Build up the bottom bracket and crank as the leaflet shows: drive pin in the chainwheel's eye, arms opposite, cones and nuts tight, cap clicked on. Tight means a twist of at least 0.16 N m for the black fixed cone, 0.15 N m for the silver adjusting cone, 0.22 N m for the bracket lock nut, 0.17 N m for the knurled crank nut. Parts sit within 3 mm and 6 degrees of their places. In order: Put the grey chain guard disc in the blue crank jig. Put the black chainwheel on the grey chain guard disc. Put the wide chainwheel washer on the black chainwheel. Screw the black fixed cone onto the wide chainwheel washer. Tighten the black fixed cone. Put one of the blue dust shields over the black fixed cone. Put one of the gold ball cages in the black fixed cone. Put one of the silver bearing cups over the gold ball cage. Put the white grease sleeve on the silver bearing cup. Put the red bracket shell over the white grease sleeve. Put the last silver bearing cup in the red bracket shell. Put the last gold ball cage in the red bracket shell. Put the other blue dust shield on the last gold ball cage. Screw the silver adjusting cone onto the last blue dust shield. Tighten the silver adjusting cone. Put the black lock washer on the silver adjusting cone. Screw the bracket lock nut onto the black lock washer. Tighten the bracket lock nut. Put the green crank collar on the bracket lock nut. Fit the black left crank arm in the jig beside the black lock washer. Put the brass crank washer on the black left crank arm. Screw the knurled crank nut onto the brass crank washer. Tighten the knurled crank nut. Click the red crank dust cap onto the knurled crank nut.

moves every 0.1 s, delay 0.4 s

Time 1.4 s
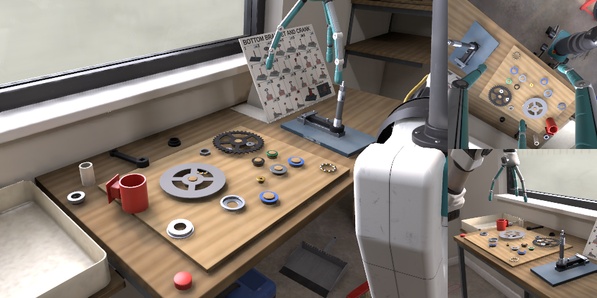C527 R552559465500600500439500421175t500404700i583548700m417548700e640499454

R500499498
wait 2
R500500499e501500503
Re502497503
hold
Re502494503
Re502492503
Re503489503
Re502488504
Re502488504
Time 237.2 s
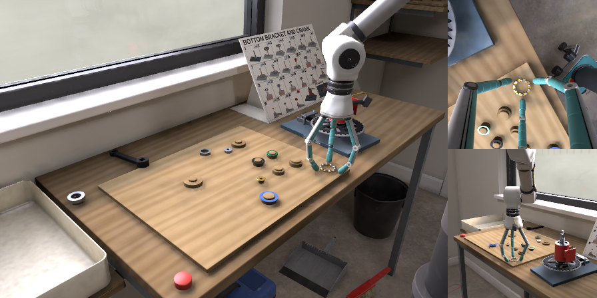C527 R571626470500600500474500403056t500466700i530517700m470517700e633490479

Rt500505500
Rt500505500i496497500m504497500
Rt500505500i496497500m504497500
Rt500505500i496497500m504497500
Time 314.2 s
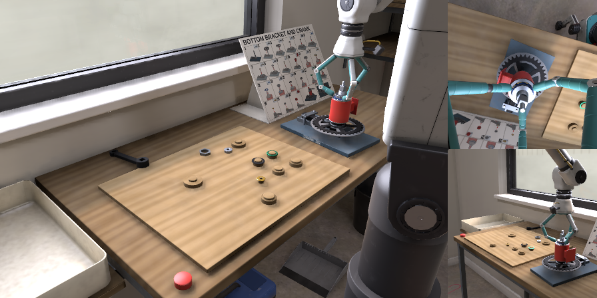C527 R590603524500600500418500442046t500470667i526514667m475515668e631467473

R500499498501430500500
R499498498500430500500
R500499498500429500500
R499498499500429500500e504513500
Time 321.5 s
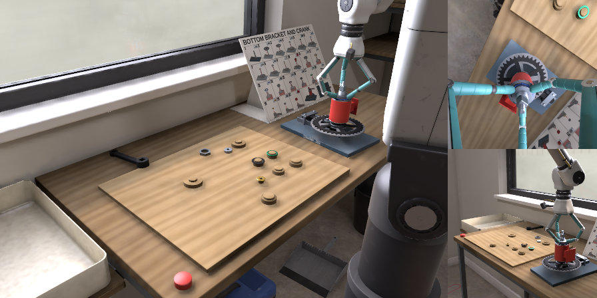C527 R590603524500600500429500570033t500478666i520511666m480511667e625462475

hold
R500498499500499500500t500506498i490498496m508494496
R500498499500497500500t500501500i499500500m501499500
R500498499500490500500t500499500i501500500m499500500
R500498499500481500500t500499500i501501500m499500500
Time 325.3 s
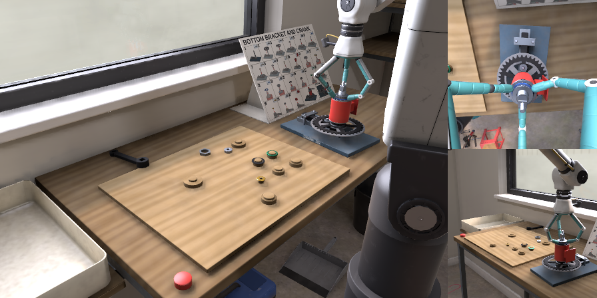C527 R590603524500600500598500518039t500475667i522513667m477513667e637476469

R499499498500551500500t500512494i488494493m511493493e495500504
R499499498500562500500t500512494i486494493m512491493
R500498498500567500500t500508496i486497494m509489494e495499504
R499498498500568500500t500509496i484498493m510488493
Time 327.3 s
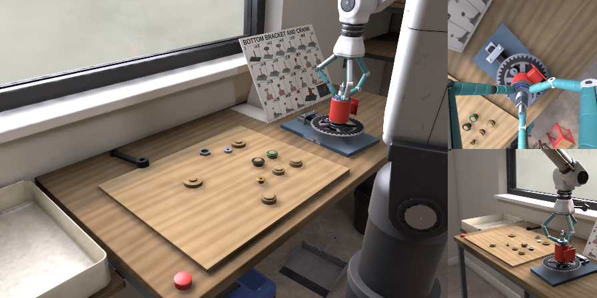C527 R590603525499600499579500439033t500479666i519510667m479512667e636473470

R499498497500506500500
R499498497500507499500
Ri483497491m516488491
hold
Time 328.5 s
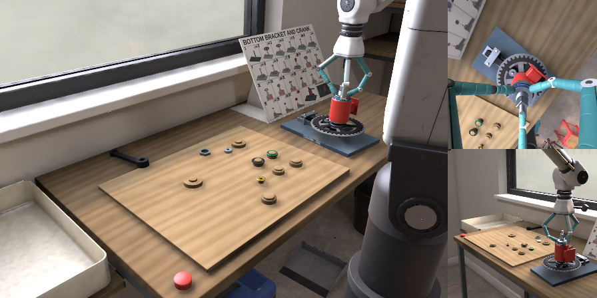C527 R590603525500600500573500431033t500479666i520510667m479513667e635473471

hold
hold
R498498497501507500500
R498498497501516500500
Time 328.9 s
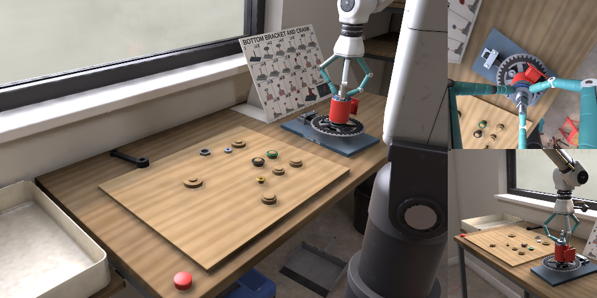C527 R590603525500600499568500427033t500479666i520510667m479513667e635473471

R498498497500532500500e497503503
R498498497500547500500i482499491m515487491
R498498497500558500500
R498498497500563500500
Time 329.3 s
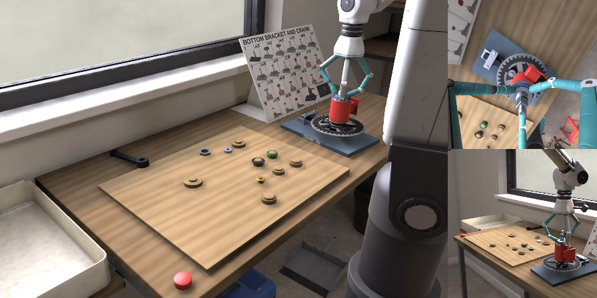C527 R590603525500600499566500425033t500479666i520510667m479513667e635473471

R498498498500565500500i481501491m515485489e491498506
R498498498500563500500i480503491m513484490
R499498499500494500500
Rm511481491
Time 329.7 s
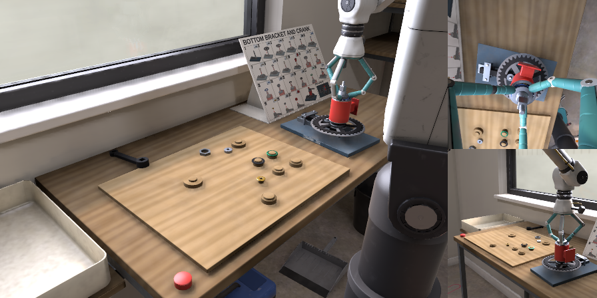C527 R591603524500600500528500404033t500479666i520509667m480514667e634471471

hold
Ri485498493m515487491
hold
R496498499
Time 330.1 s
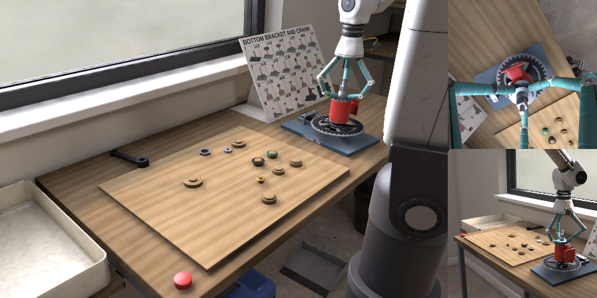C527 R591604524500600500469500405032t500479666i520509666m480514667e632469472

R496498499501503500500i489495493m518490490
R496498499501507500500
R496498499500510499500
R497498499500511499500
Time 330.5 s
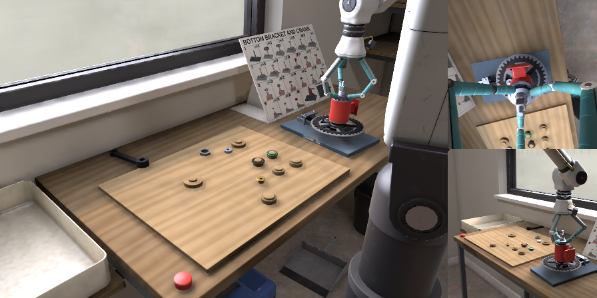C527 R591604524499600499497499400033t500479666i515514666m476510667e633470471

R497498499500509499500i488495494m518490490
hold
hold
hold
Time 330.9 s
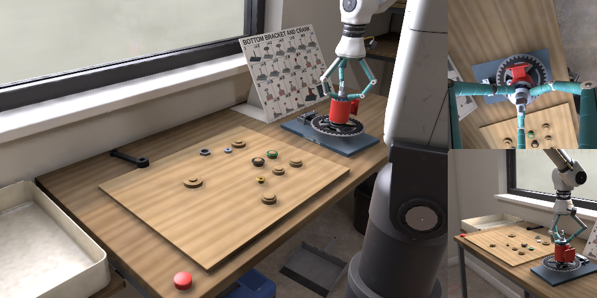C527 R591604524499600500491500400033t500478666i516513666m477511667e633470471

hold
R497498499500502500500
R497498499500505500500
R497498499500507500500m518488490
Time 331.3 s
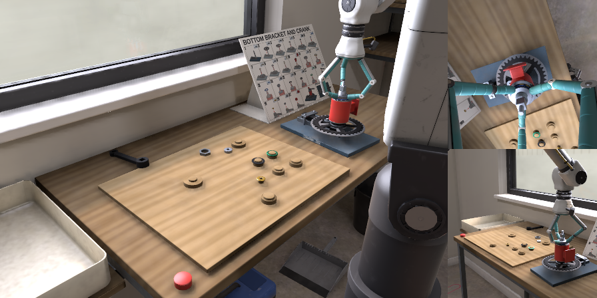C527 R591603524500600500483500402033t500478666i517512666m478512667e632469472

R497498499500507500500
hold
hold
hold
hold
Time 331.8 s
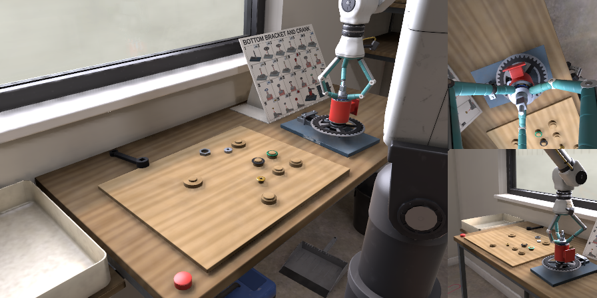C527 R591603524500600499479499402033t500478666i518512666m479513667e632469472

R498498499501503500500t500509496i486498494m516487490
R498498499501505500500
R498498499501507500500
R498498500500507500500
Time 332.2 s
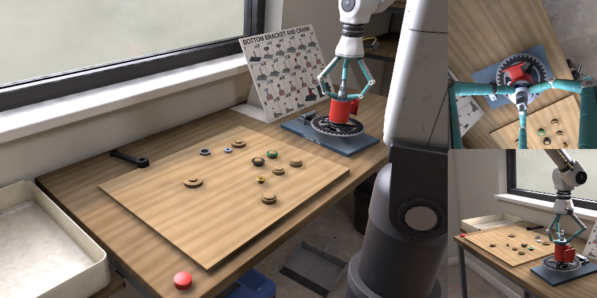C527 R591603524499600499475499403033t500478666i519511666m479513667e632469472

hold
hold
Ri485500494m515485489
hold
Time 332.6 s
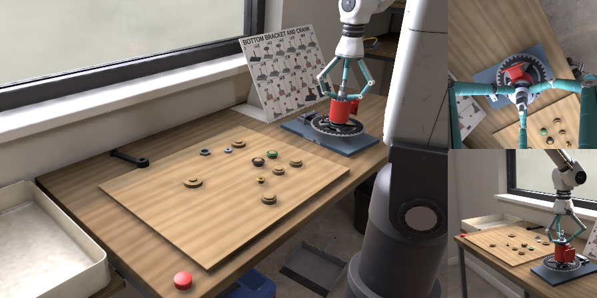C527 R591603524499600500470500405033t500478666i519510666m480514667e632469472

hold
Rt500504498i492500497m508492495
Rt500501500i500499500m501500500
Rt500499500i501500500m499500500
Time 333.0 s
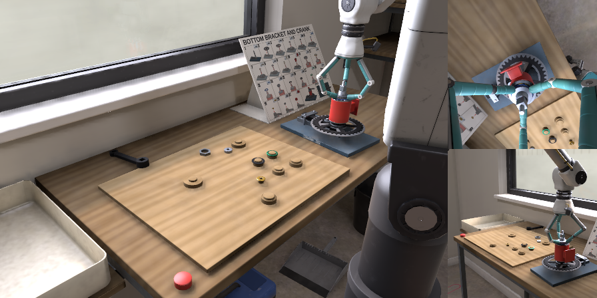C527 R591603524499600499468499405033t500478666i519511666m480514667e632469472

Rt500498500i501501500m498501500
Rt500498500i501502500m498501500
Rt500497500i501502500m498501500
Rt500495500i503504500m497501500
R500499498i504504500m497500500
Rt500497500i503502500m498499500
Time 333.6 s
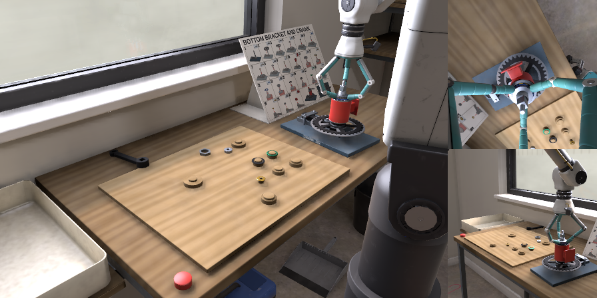C527 R591603524499600500467499406036t500477667i522510667m479515667e632469472

Rt500499501i501500501
R500495499
R500490499500500499500
R500485499
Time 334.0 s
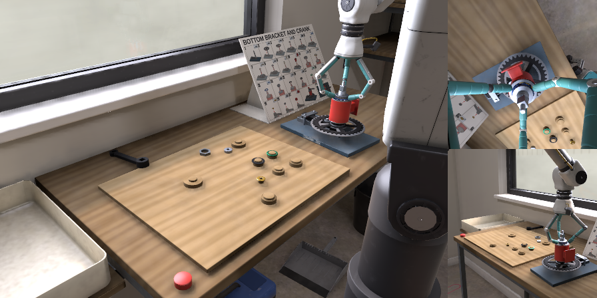C527 R590603524499600500467499406046t500471667i526515667m475516667e632469472

R499483498e504499497
R500486498
R499491498
hold
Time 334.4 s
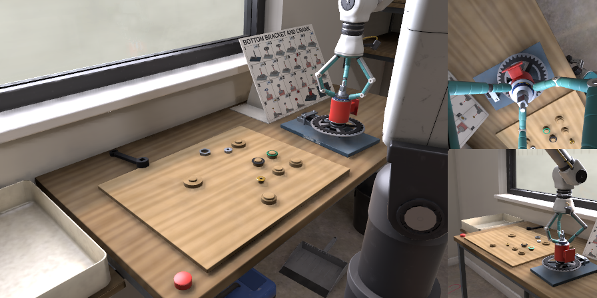C527 R590602524500600500467500406047t500470668i526515668m475515667e632468472

hold
hold
hold
hold
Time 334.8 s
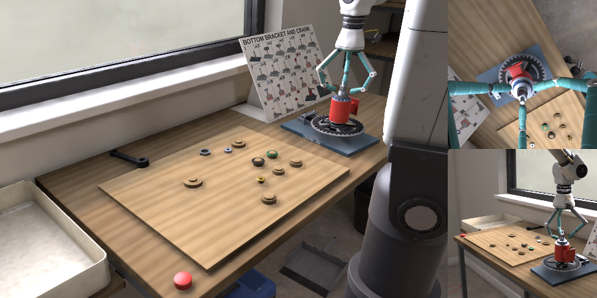C527 R591598524500600500467500406047t500470668i526515668m475515667e633466470

hold
R499500499
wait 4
R500487498t500502500i499500500m501499500
R499475497t500506498i494497498m506496498
R492462493t500502499i498499499m502498500
